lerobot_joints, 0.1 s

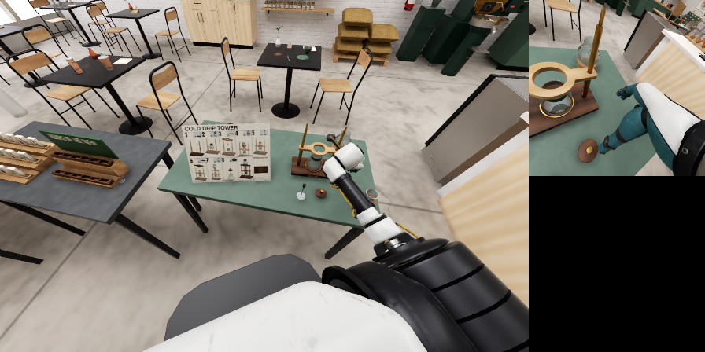R joints 1 37 96 1 -80 87, 426 -527 171, 21 4 -98, 20 -98 1, 96, tips 15 -12 123, 23 106 124, 7 106 126, -10 40 66, -21 39 59. Torso joints 426. Base. Camera 63 -31 781, 57 -21 -79, -34 -94 0
{"j1.pos": 1.4, "j2.pos": 37.4, "j3.pos": 96.1, "j4.pos": 1.5, "j5.pos": -80.3, "j6.pos": 87.2, "grip.pos": 100, "thumb_x.pos": 14.7, "thumb_y.pos": -11.7, "thumb_z.pos": 123.1, "index_x.pos": 23.3, "index_y.pos": 105.9, "index_z.pos": 124.2, "middle_x.pos": 6.7, "middle_y.pos": 106.3, "middle_z.pos": 125.7, "ring_x.pos": -9.7, "ring_y.pos": 40.4, "ring_z.pos": 65.6, "little_x.pos": -21.4, "little_y.pos": 39.4, "little_z.pos": 59.4, "t1.pos": 425.6, "forward.pos": 0.0, "left.pos": 0.0, "turn_left.pos": 0.0}

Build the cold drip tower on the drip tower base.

{"j1.pos": -6.2, "j2.pos": 43.2, "j3.pos": 96.4, "j4.pos": 3.9, "j5.pos": -76.9, "j6.pos": 102.3, "grip.pos": 100, "thumb_x.pos": 14.8, "thumb_y.pos": -11.8, "thumb_z.pos": 123.4, "index_x.pos": 23.4, "index_y.pos": 106.1, "index_z.pos": 124.5, "middle_x.pos": 6.8, "middle_y.pos": 107.1, "middle_z.pos": 125.7, "ring_x.pos": -9.7, "ring_y.pos": 40.3, "ring_z.pos": 64.8, "little_x.pos": -21.2, "little_y.pos": 39.4, "little_z.pos": 58.8, "t1.pos": 425.6, "forward.pos": 0.0, "left.pos": 0.1, "turn_left.pos": 0.0}
